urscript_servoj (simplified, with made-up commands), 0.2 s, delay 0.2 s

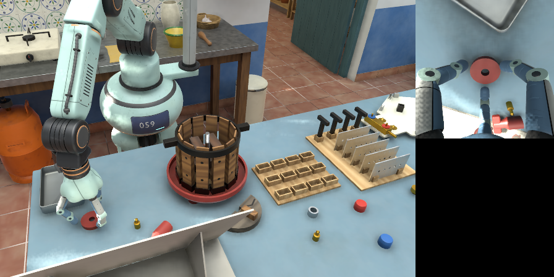R joints 26 42 87 5 43 -120, 493 -254 25, 1 0 -100, 0 100 0, 59, tips 0 -39 147, 32 18 146, -31 18 146. Torso joints 280. Base. Camera 1129 -180 687, -75 29 -59, 36 93 1
servoj([0.4607, 0.7406, 1.5245, 0.0924, 0.7503, -2.0956])
rq_move(150)
set_thumb([0.000, -0.039, 0.147])
set_index([0.032, 0.018, 0.146])
set_middle([-0.031, 0.018, 0.146])
set_torso([0.280])
set_base([0.000, 0.000, 0.0000])

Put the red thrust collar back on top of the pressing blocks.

servoj([0.4598, 0.7591, 1.5235, 0.0943, 0.7323, -2.0972])
rq_move(141)
set_thumb([0.000, -0.038, 0.146])
set_index([0.033, 0.019, 0.146])
set_middle([-0.033, 0.019, 0.147])
